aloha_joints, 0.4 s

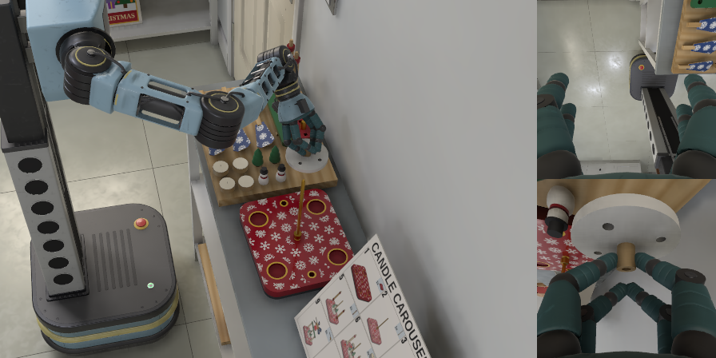R joints 78 31 -97 88 45 -101 35, 556 -252 118, 28 -61 -74, 91 41 1, 12, tips 19 -14 131, 19 14 131, -19 6 130, -19 -5 130. L joints 109 65 -88 117 -74 104 -37, 402 255 319, 0 0 -100, 0 -100 0, 112, tips 19 66 131, 19 -66 131, -19 -66 131, -19 66 131. Torso joints 726. Base. Camera 125 -1450 1475, 17 63 -76, 97 -22 4
[1.907, 1.142, -1.535, 2.037, -1.287, 1.810, -0.638, 1.00, 0.019, 0.066, 0.131, 0.019, -0.066, 0.131, -0.019, -0.066, 0.131, -0.019, 0.066, 0.131, 1.360, 0.547, -1.692, 1.533, 0.788, -1.757, 0.612, 0.11, 0.019, -0.014, 0.131, 0.019, 0.014, 0.131, -0.019, 0.006, 0.130, -0.019, -0.005, 0.130, 0.726, 0.000, 0.000, 0.000]

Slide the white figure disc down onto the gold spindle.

[1.908, 1.142, -1.534, 2.036, -1.286, 1.811, -0.638, 1.00, 0.019, 0.066, 0.131, 0.019, -0.066, 0.131, -0.019, -0.066, 0.131, -0.019, 0.066, 0.131, 1.481, 0.915, -1.681, 1.964, 0.845, -1.855, 0.582, 0.00, 0.019, -0.005, 0.127, 0.019, -0.002, 0.124, -0.019, -0.008, 0.123, -0.019, 0.008, 0.123, 0.726, 0.000, 0.000, 0.000]
